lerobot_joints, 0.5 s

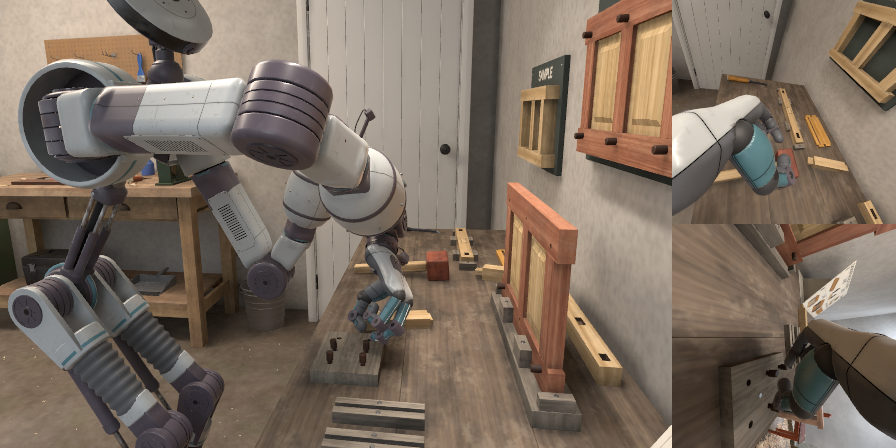R joints 123 26 -121 106 77 -113 116, 597 -197 60, -50 -42 -76, 64 -77 0, 12, tips 24 36 133, 26 81 135, 9 55 92. L joints 49 5 -2 139 -28 -115 89, 646 302 259, 73 -13 -68, -1 -98 18, 12, tips 24 -35 133, 26 -81 136, 9 -54 93. Torso joints 412. Base. Camera 709 -1045 466, -18 96 -22, 98 18 -2
{"right_j1.pos": 122.6, "right_j2.pos": 26.5, "right_j3.pos": -121.1, "right_j4.pos": 105.8, "right_j5.pos": 76.8, "right_j6.pos": -112.8, "right_j7.pos": 116.1, "right_grip.pos": 10, "right_thumb_x.pos": 23.8, "right_thumb_y.pos": 35.5, "right_thumb_z.pos": 133.3, "right_index_x.pos": 25.8, "right_index_y.pos": 80.9, "right_index_z.pos": 135.2, "right_middle_x.pos": 8.9, "right_middle_y.pos": 54.8, "right_middle_z.pos": 92.4, "left_j1.pos": 49.2, "left_j2.pos": 4.9, "left_j3.pos": -1.8, "left_j4.pos": 138.6, "left_j5.pos": -28.0, "left_j6.pos": -115.2, "left_j7.pos": 89.0, "left_grip.pos": 10, "left_thumb_x.pos": 24.1, "left_thumb_y.pos": -35.2, "left_thumb_z.pos": 133.1, "left_index_x.pos": 25.8, "left_index_y.pos": -80.6, "left_index_z.pos": 135.5, "left_middle_x.pos": 8.6, "left_middle_y.pos": -54.2, "left_middle_z.pos": 92.9, "t1.pos": 412.4, "forward.pos": 0.0, "left.pos": 0.0, "turn_left.pos": 0.0}

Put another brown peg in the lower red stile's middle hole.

{"right_j1.pos": 123.1, "right_j2.pos": 24.5, "right_j3.pos": -124.8, "right_j4.pos": 104.4, "right_j5.pos": 77.6, "right_j6.pos": -108.7, "right_j7.pos": 116.9, "right_grip.pos": 4, "right_thumb_x.pos": 23.7, "right_thumb_y.pos": 39.5, "right_thumb_z.pos": 133.3, "right_index_x.pos": 26.1, "right_index_y.pos": 73.1, "right_index_z.pos": 135.3, "right_middle_x.pos": 8.9, "right_middle_y.pos": 53.9, "right_middle_z.pos": 91.6, "left_j1.pos": 49.2, "left_j2.pos": 4.9, "left_j3.pos": -1.8, "left_j4.pos": 138.6, "left_j5.pos": -28.0, "left_j6.pos": -115.2, "left_j7.pos": 88.9, "left_grip.pos": 10, "left_thumb_x.pos": 24.6, "left_thumb_y.pos": -35.7, "left_thumb_z.pos": 132.8, "left_index_x.pos": 25.6, "left_index_y.pos": -80.9, "left_index_z.pos": 136.1, "left_middle_x.pos": 8.6, "left_middle_y.pos": -54.4, "left_middle_z.pos": 92.2, "t1.pos": 412.4, "forward.pos": 0.1, "left.pos": 0.0, "turn_left.pos": 0.0}
